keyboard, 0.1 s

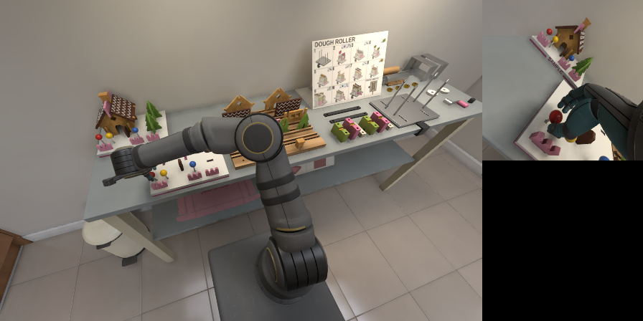R -306 545 371, 0 100 0, -30 0 95, 32, tips 12 17 105, 18 61 105, 3 61 105. Base. Head -18 52. Camera 1472, 0 79 62, 100 0 0

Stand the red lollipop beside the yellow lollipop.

> r5
